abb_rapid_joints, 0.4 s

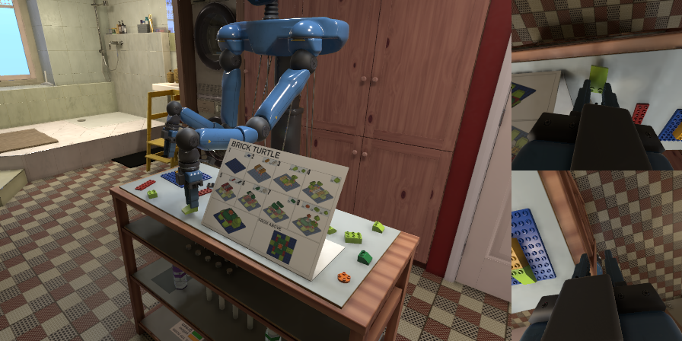R joints 17 -2 126 0 -112 -12, 424 -321 66, 21 -6 -98, -9 -100 4, 30. L joints -4 44 57 0 -100 -11, 675 174 59, 0 0 -100, -27 -96 0, 24. Torso joints 654. Base. Camera 1271 968 554, -71 -60 -36, -65 76 0
T_ROB_R: MoveAbsJ [17.2,-1.6,126.0,0.3,-111.7,-12.3], vmax, fine, tool0;
T_ROB_R: g_MoveTo 30.4;
T_ROB_L: MoveAbsJ [-4.1,43.7,56.9,-0.1,-100.4,-11.4], vmax, fine, tool0;
T_ROB_L: g_MoveTo 24.3;
Set_torso [654.1];
Set_base [0.0,0.0,0.0];

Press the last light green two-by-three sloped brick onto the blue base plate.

T_ROB_L: MoveAbsJ [-11.5,39.4,69.4,-0.2,-108.5,-1.6], vmax, fine, tool0;
T_ROB_L: g_MoveTo 13.7;
Set_base [0.0,0.1,0.0];
